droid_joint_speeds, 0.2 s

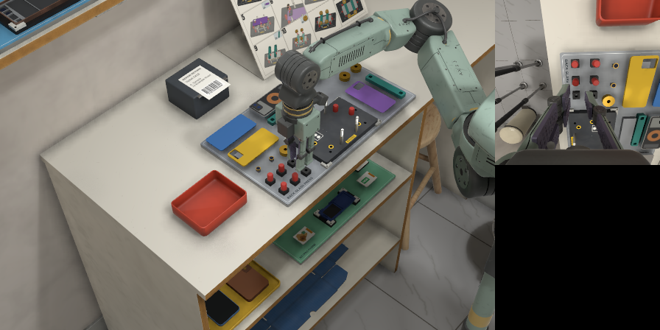R joints 38 105 -73 119 111 -98 -3, 586 163 935, 0 -1 -100, 100 -4 0, 25. Torso joints 604. Base. Camera -126 984 2080, 50 -46 -73, -72 -69 -5

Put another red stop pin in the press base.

[-0.04, -0.07, -0.12, 0.07, -0.10, 0.10, -0.01, 0.79, 0.001, 0.000, 0.000, 0.00]
